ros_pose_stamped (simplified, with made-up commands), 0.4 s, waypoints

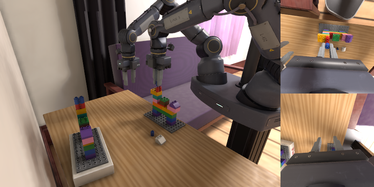R 521 -219 154, 0 0 -100, -90 -44 0, 41. L 426 -78 189, 0 0 -100, -33 94 0, 14. Base. Camera 721 558 455, -29 -86 -42, -95 32 -1
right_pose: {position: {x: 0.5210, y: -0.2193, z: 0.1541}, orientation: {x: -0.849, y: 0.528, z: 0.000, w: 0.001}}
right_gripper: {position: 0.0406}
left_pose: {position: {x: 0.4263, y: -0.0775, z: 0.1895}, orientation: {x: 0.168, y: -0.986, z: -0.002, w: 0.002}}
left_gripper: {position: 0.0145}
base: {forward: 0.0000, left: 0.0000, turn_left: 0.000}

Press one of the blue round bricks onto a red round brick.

right_pose: {position: {x: 0.5208, y: -0.2193, z: 0.1542}, orientation: {x: -0.849, y: 0.528, z: 0.000, w: 0.001}}
left_pose: {position: {x: 0.4258, y: -0.0774, z: 0.1860}, orientation: {x: 0.168, y: -0.986, z: -0.001, w: 0.002}}
left_gripper: {position: 0.0005}
base: {forward: 0.0000, left: -0.0001, turn_left: 0.000}
